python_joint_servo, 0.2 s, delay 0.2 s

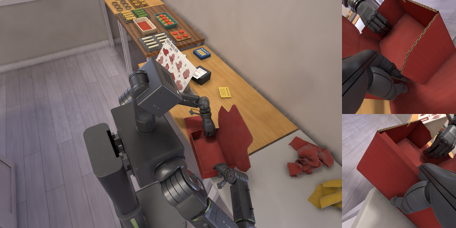R joints 33 54 -67 113 73 -45 -36, 371 -118 840, 1 3 -100, 15 99 4, 3, tips 13 33 104, 19 50 104, 4 48 104, -11 47 102, -23 48 91. L joints 37 40 -54 93 -96 68 111, 454 121 857, 8 -1 -100, 20 98 0, 0, tips 11 -33 104, 17 -41 103, 2 -44 105, -11 -47 102, -24 -49 92. Torso joints 790. Base. Camera -66 -405 1884, 30 57 -77, 89 -46 1
right.servo_j([0.576, 0.942, -1.175, 1.970, 1.280, -0.784, -0.637])
right.gripper.move(0.003)
right.move_thumb(0.013, 0.033, 0.104)
right.move_index(0.019, 0.050, 0.104)
right.move_middle(0.004, 0.048, 0.104)
right.move_ring(-0.011, 0.047, 0.102)
right.move_little(-0.023, 0.048, 0.091)
left.servo_j([0.641, 0.697, -0.937, 1.627, -1.679, 1.186, 1.939])
left.gripper.move(0.000)
left.move_thumb(0.011, -0.033, 0.104)
left.move_index(0.017, -0.041, 0.103)
left.move_middle(0.002, -0.044, 0.105)
left.move_ring(-0.011, -0.047, 0.102)
left.move_little(-0.024, -0.049, 0.092)
torso.move(0.790)
base.move(0.000, 0.000, 0.000)

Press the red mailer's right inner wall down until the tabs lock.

right.servo_j([0.571, 0.941, -1.176, 1.963, 1.286, -0.775, -0.649])
right.gripper.move(0.000)
right.move_thumb(0.017, 0.069, 0.081)
right.move_index(0.017, 0.035, 0.096)
right.move_middle(0.004, 0.039, 0.099)
right.move_ring(-0.010, 0.041, 0.099)
left.servo_j([0.629, 0.695, -0.939, 1.620, -1.689, 1.170, 1.938])
left.move_thumb(0.018, -0.068, 0.081)
left.move_index(0.016, -0.025, 0.094)
left.move_middle(0.005, -0.031, 0.097)
left.move_ring(-0.010, -0.040, 0.099)
left.move_little(-0.023, -0.046, 0.091)
